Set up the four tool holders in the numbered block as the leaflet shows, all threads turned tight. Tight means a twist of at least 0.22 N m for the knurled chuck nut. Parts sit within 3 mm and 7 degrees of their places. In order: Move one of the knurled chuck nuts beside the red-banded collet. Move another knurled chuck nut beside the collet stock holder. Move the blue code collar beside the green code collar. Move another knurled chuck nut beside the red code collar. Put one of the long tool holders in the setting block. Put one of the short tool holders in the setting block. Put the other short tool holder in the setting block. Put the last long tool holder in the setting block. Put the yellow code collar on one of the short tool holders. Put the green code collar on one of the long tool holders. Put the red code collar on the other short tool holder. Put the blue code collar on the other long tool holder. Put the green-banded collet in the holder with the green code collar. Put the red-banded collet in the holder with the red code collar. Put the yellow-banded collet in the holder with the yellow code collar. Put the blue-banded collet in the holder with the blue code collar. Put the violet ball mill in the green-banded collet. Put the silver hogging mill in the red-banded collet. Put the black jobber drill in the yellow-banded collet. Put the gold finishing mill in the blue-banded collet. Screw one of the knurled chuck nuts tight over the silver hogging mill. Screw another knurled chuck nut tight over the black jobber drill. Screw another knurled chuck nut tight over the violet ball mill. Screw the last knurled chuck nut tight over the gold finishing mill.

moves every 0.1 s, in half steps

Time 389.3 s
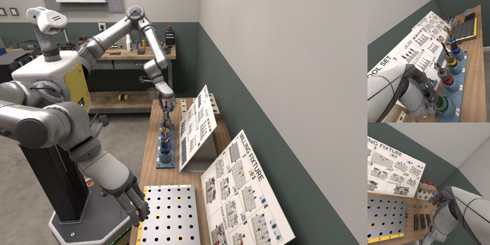C533 R461611329500600500587500450104t509490633i525612635m507613635r489613631e355536336 L470646507499600500421499561038t514476634i525424635m505421636r489428631e426541585

L495500503500462500500t499504500i500496500m500495500r500494500
L496498501500430500500t499506500i499493500m500494500r500490500
L498498500500406498500i499493500m501497500r500491500
L500498498500398498500t500502500i500496500m501500500e555516432
L500498498500396498500i500499500r500498500
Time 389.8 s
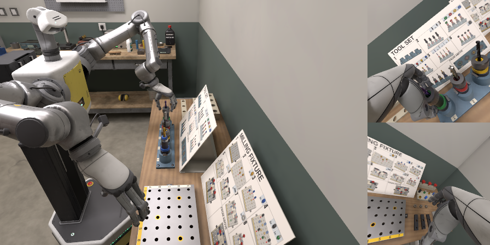C533 R461611329500600500587500450104t509490633i525612635m507613635r489613631e355536336 L470646507499600499400499495049t513482634i525416635m506416636r488417631e433546579

L498498500502396498500i500501500
L496498501502418498500e542510424
L496500501502458498500
L495500503502488500500
hold
